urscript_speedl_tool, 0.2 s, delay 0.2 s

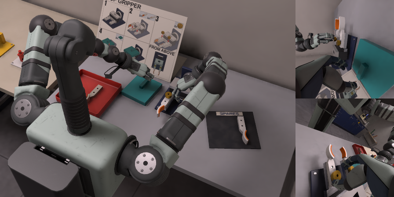R 142 1077 1003, 0 100 -1, -99 0 -12, 41, tips 15 10 105, 20 63 106, 6 64 105, -8 34 55. L -23 1089 1148, 28 81 51, -88 0 48, 47, tips 13 -9 104, 20 -69 105, 6 -69 105, -9 -34 55. Base. Camera 1173, 0 73 68, 100 1 0

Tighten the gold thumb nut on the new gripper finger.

speedl(in_tool([0.000, -0.015, -0.006, 0.02, 0.01, -1.35]), a=5) # right
rq_move(142) # right
set_thumb([0.000, 0.000, 0.000]) # right
set_index([0.000, 0.000, 0.000]) # right
set_middle([0.000, 0.000, 0.000]) # right
set_ring([0.000, 0.000, 0.000]) # right
speedl(in_tool([-0.001, 0.000, 0.002, 0.00, 0.00, 0.00]), a=5) # left
rq_move(106) # left
set_thumb([0.000, 0.000, 0.000]) # left
set_index([0.000, 0.000, 0.000]) # left
set_middle([0.000, 0.000, 0.000]) # left
set_ring([0.000, 0.000, 0.000]) # left
set_base([0.000, 0.000, 0.00])
